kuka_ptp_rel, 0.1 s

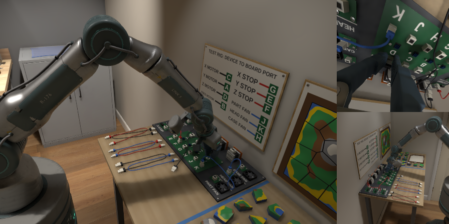R joints -14 43 93 25 26 -42, 681 205 39, 30 26 -92, -57 82 5, 15. Torso joints 159. Base. Camera 431 -500 628, 9 87 -49, 100 -8 5

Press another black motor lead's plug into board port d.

PTP_REL {A1 -0.04, A2 0.15, A3 -0.40, A4 -0.77, A5 0.60, A6 0.78}
GRIP(0.0)
